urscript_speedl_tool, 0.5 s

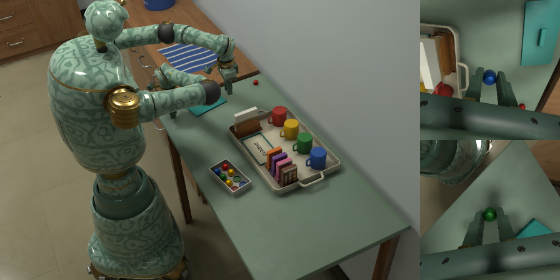R -284 1277 1582, 0 100 1, 11 -1 99, 23. L -37 1166 1573, 1 100 0, -29 0 96, 23. Base. Camera 2110, -7 67 74, 100 10 0

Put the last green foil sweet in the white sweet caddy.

speedl(in_tool([-0.115, -0.190, -0.050, 0.00, 0.00, 0.00]), a=5) # right
rq_move(207) # right
speedl(in_tool([0.000, 0.000, 0.000, 0.00, 0.00, 0.00]), a=5) # left
rq_move(204) # left
set_base([0.000, 0.000, 0.000])
